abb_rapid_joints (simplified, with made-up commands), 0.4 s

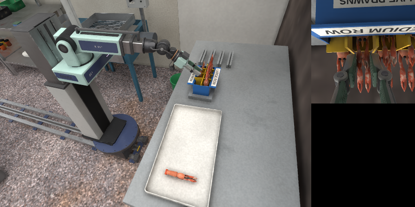R joints -11 83 32 35 -18 -30 -158, 749 98 135, 81 0 -58, 0 100 0, 21. Torso joints 700. Base. Camera 929 -712 799, -35 59 -73, 92 37 -15
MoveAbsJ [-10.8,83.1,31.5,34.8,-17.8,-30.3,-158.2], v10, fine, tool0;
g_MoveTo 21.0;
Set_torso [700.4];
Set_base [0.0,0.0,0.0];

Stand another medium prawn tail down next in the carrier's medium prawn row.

MoveAbsJ [-10.8,82.7,32.4,35.6,-18.0,-30.2,-158.2], v20, fine, tool0;
g_MoveTo 31.1;
